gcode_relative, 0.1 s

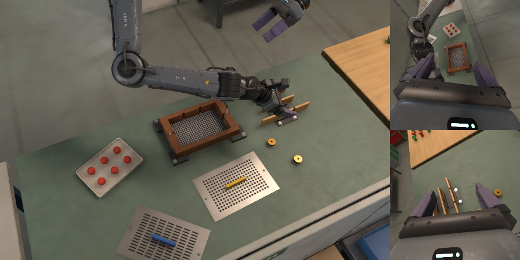R 472 110 180, 9 79 -61, 97 -21 -14, 94. L 317 70 374, 2 -84 -55, -90 22 -36, 94. Base. Camera 994 -465 1087, -50 22 -84, 41 91 0

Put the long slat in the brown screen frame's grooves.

T1 G91 G1 X-6.8 Y7.7 Z-5.6 A-1.0 B-1.2 C2.2 S94.0
